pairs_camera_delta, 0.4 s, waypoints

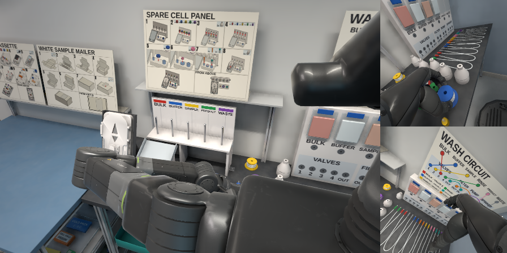R 551 -94 543, 2 85 53, 32 -51 80, 96, tips 15 -12 123, 21 106 124, 4 106 125, -13 107 122, -28 104 102. L 190 292 800, 27 92 28, -86 36 -36, 36, tips 15 -19 124, 24 -70 125, 6 -70 125, -10 -40 63, -21 -39 57. Base. Camera 1567, -2 -85 -53

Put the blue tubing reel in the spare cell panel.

R: position x=-1 y=+0 z=-1 rotation rx=+0.0 ry=+0.0 rz=+0.0 | L: position x=-44 y=-91 z=+4 rotation rx=-0.3 ry=-11.7 rz=-6.9 grip=-15 thumb thumb_x=+2 thumb_y=-23 thumb_z=-5 index index_x=-1 index_y=+12 index_z=-3 middle middle_x=+1 middle_y=+12 middle_z=-4 ring ring_x=+0 ring_y=+0 ring_z=-4 little little_x=+1 little_y=-1 little_z=-3 | base forward=+0 left=+0 turn_left=+0.0
